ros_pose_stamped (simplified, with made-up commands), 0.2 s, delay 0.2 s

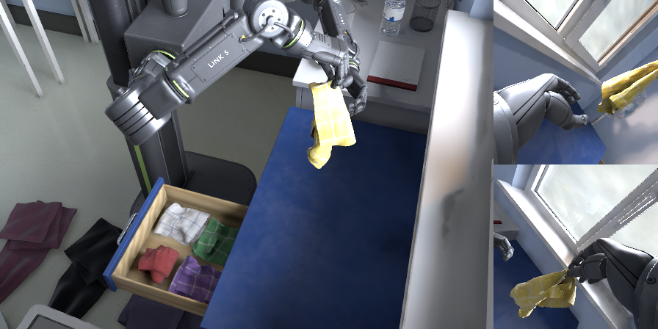R 511 -248 596, 20 7 -98, 93 30 21, 0, tips 14 37 105, 18 47 106, 4 42 107, -11 38 102, -23 40 92. L 522 -72 374, -31 -95 -8, -95 31 0, 32, tips 13 -17 104, 18 -61 105, 3 -62 105, -10 -62 102, -23 -63 92. Base. Camera 606 -992 1217, -23 60 -77, 95 32 -3
right_pose: {position: {x: 0.5115, y: -0.2481, z: 0.5958}, orientation: {x: 0.584, y: 0.805, z: 0.087, w: 0.061}}
right_gripper: {position: 0.0000}
right_thumb: {thumb_x: 0.0141, thumb_y: 0.0367, thumb_z: 0.1054}
right_index: {index_x: 0.0178, index_y: 0.0474, index_z: 0.1058}
right_middle: {middle_x: 0.0035, middle_y: 0.0417, middle_z: 0.1068}
right_ring: {ring_x: -0.0108, ring_y: 0.0377, ring_z: 0.1018}
right_little: {little_x: -0.0232, little_y: 0.0402, little_z: 0.0916}
left_pose: {position: {x: 0.5222, y: -0.0724, z: 0.3741}, orientation: {x: 0.434, y: -0.594, z: 0.399, w: 0.548}}
left_gripper: {position: 0.0316}
left_thumb: {thumb_x: 0.0127, thumb_y: -0.0173, thumb_z: 0.1042}
left_index: {index_x: 0.0177, index_y: -0.0612, index_z: 0.1054}
left_middle: {middle_x: 0.0031, middle_y: -0.0618, middle_z: 0.1050}
left_ring: {ring_x: -0.0102, ring_y: -0.0622, ring_z: 0.1018}
left_little: {little_x: -0.0230, little_y: -0.0630, little_z: 0.0921}
base: {forward: 0.0000, left: 0.0000, turn_left: 0.000}

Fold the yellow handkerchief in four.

right_pose: {position: {x: 0.5115, y: -0.2483, z: 0.5961}, orientation: {x: 0.584, y: 0.805, z: 0.087, w: 0.061}}
right_thumb: {thumb_x: 0.0153, thumb_y: 0.0613, thumb_z: 0.0948}
right_index: {index_x: 0.0169, index_y: 0.0345, index_z: 0.1004}
right_middle: {middle_x: 0.0041, middle_y: 0.0329, middle_z: 0.1022}
right_little: {little_x: -0.0227, little_y: 0.0404, little_z: 0.0912}
left_pose: {position: {x: 0.5220, y: -0.0723, z: 0.3741}, orientation: {x: 0.433, y: -0.595, z: 0.399, w: 0.547}}
left_gripper: {position: 0.0318}
left_thumb: {thumb_x: 0.0128, thumb_y: -0.0171, thumb_z: 0.1042}
left_little: {little_x: -0.0229, little_y: -0.0623, little_z: 0.0921}
base: {forward: -0.0002, left: -0.0001, turn_left: 0.000}
